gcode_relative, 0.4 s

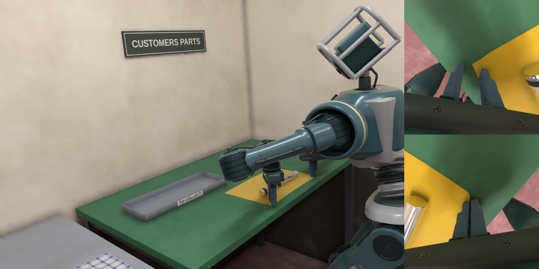R 305 -172 13, 1 0 -100, -72 -69 -1, 1. L 302 179 22, 0 1 -100, 69 -72 -1, 26. Base. Camera -351 1195 571, 68 -70 -22, -73 -68 -10

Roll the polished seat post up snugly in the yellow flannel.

T1 G91 G1 X0.0 Y0.0 Z0.0 A0.0 B0.0 C0.0 S0.0
T2 G91 G1 X4.4 Y-1.9 Z-3.8 A0.5 B-0.1 C0.5 S26.0
